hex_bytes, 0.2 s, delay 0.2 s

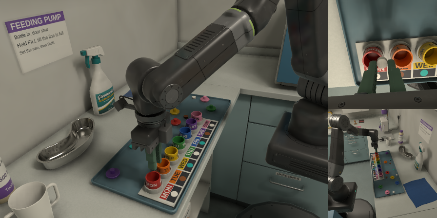R -42 412 466, 0 100 0, 43 0 90, 17. Camera 1371, -2 49 87, 100 5 0

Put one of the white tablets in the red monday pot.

8027F2809800800800DC3
